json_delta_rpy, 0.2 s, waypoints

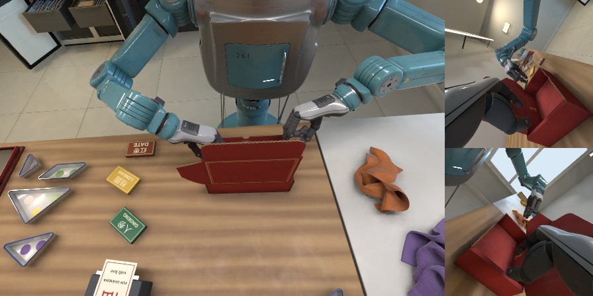R 507 -107 110, 10 20 -97, -3 98 20, 19, tips 15 23 125, 15 71 125, 6 43 74. L 468 106 138, 39 -26 -88, -18 92 -35, 14, tips 15 -26 124, 15 -67 126, 6 -44 74. Base. Camera 808 -10 633, -52 -11 -84, -10 99 -7

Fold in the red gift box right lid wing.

{"right": {"position": {"x": 31.2, "y": -64.5, "z": 4.8}, "rotation": {"roll": 15.4, "pitch": 5.1, "yaw": 0.4}, "thumb": {"thumb_x": 0.5, "thumb_y": 0.2, "thumb_z": 0.2}, "index": {"index_x": -0.2, "index_y": 0.1, "index_z": 0.0}, "middle": {"middle_x": -0.1, "middle_y": 0.0, "middle_z": 0.1}}, "left": {"position": {"x": -1.2, "y": -76.3, "z": -34.5}, "rotation": {"roll": 20.3, "pitch": 3.7, "yaw": -0.3}, "grip": 0.16, "thumb": {"thumb_x": -0.7, "thumb_y": 0.8, "thumb_z": 0.0}, "index": {"index_x": -0.1, "index_y": 0.2, "index_z": 0.0}, "middle": {"middle_x": -0.1, "middle_y": -0.2, "middle_z": -1.2}}, "base": {"forward": 0.0, "left": -0.1, "turn_left": 0.0}}
